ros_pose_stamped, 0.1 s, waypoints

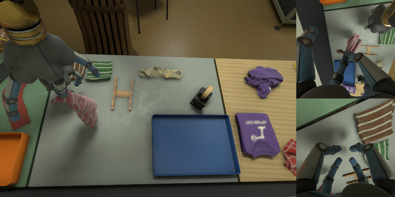R 547 -66 87, -7 1 -100, -42 91 4, 44, tips 0 -32 179, 32 0 179, 0 32 179, -32 0 179. L 708 51 384, 20 -8 -98, -73 -68 -9, 0, tips 0 11 182, 116 0 177, -4 -2 180, -115 0 177. Base. Camera 890 266 800, -37 7 -93, 1 100 7
right_pose: {position: {x: 0.5468, y: -0.0663, z: 0.0873}, orientation: {x: 0.213, y: -0.976, z: -0.011, w: 0.032}}
right_gripper: {position: 0.0441}
right_thumb: {thumb_x: 0.0000, thumb_y: -0.0317, thumb_z: 0.1788}
right_index: {index_x: 0.0318, index_y: -0.0002, index_z: 0.1786}
right_middle: {middle_x: 0.0001, middle_y: 0.0320, middle_z: 0.1787}
right_ring: {ring_x: -0.0320, ring_y: 0.0002, ring_z: 0.1787}
left_pose: {position: {x: 0.7081, y: 0.0512, z: 0.3839}, orientation: {x: -0.910, y: 0.400, z: -0.106, w: 0.004}}
left_gripper: {position: 0.0000}
left_thumb: {thumb_x: 0.0000, thumb_y: 0.0112, thumb_z: 0.1823}
left_index: {index_x: 0.1159, index_y: -0.0001, index_z: 0.1766}
left_middle: {middle_x: -0.0037, middle_y: -0.0024, middle_z: 0.1802}
left_ring: {ring_x: -0.1154, ring_y: 0.0000, ring_z: 0.1774}
base: {forward: 0.0000, left: 0.0000, turn_left: 0.000}

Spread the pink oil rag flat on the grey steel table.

right_pose: {position: {x: 0.5469, y: -0.0662, z: 0.0880}, orientation: {x: 0.219, y: -0.975, z: -0.012, w: 0.036}}
right_gripper: {position: 0.0445}
right_thumb: {thumb_x: 0.0000, thumb_y: -0.0316, thumb_z: 0.1793}
right_index: {index_x: 0.0323, index_y: -0.0001, index_z: 0.1785}
right_middle: {middle_x: 0.0000, middle_y: 0.0321, middle_z: 0.1788}
right_ring: {ring_x: -0.0326, ring_y: 0.0000, ring_z: 0.1784}
left_pose: {position: {x: 0.7077, y: 0.0516, z: 0.3842}, orientation: {x: -0.911, y: 0.399, z: -0.103, w: 0.005}}
left_thumb: {thumb_x: 0.0000, thumb_y: -0.0207, thumb_z: 0.1612}
left_index: {index_x: 0.1160, index_y: -0.0001, index_z: 0.1765}
left_middle: {middle_x: 0.0000, middle_y: 0.0374, middle_z: 0.1516}
left_ring: {ring_x: -0.1153, ring_y: 0.0000, ring_z: 0.1775}
base: {forward: 0.0000, left: -0.0006, turn_left: 0.000}
